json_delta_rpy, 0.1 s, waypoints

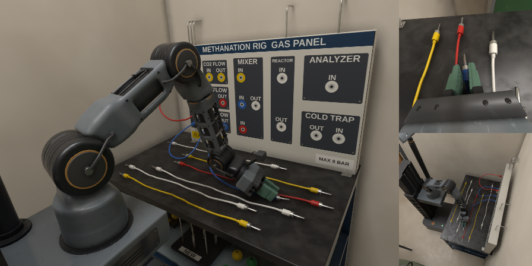R 481 -248 22, 15 -83 -53, -98 -18 0, 15. Base. Camera -156 -483 485, 74 57 -35, 58 -81 -10

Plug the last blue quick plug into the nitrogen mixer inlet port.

{"arm": {"position": {"x": 1.2, "y": 0.4, "z": -0.3}, "rotation": {"roll": -0.3, "pitch": 0.2, "yaw": 0.1}, "grip": 0.00}}
